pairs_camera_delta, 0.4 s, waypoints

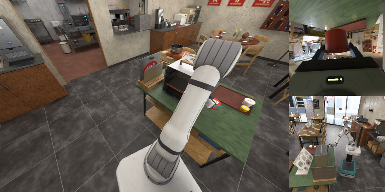R 520 46 711, 89 18 42, -19 -69 70, 77. Base. Head -25 45. Camera 713, 0 -71 -71

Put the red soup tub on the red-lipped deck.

position x=-123 y=-10 z=+1 rotation rx=+0.1 ry=-4.6 rz=-4.5 grip=-6 | base forward=+0 left=+0 turn_left=+0.0 | head pan=+0.1 tilt=+0.1
